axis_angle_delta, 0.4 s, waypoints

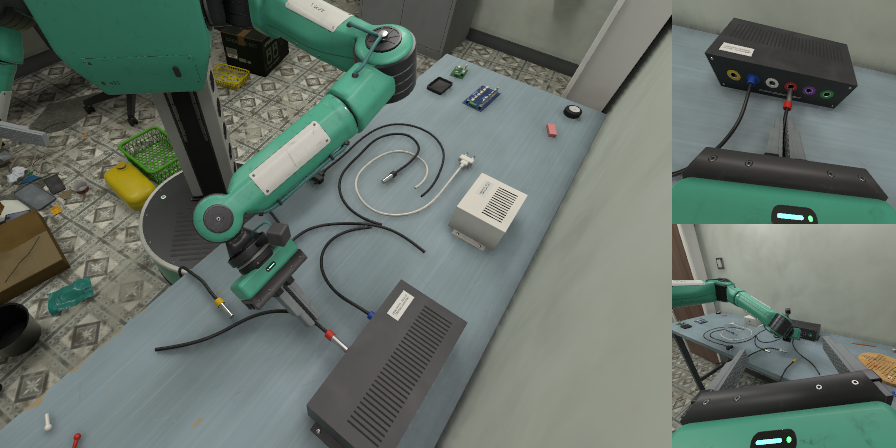R 541 -70 244, 30 95 -7, 94 -28 20, 110. L 727 324 46, 55 58 -61, 73 -69 0, 5. Camera 963 318 602, -59 10 -80, 13 99 3

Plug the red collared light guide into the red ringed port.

right position: 0.0 0.0 0.0
left position: 0.5 0.5 0.1; rotation: 0.01 -0.69 0.72 0.6; gripper: 0.0
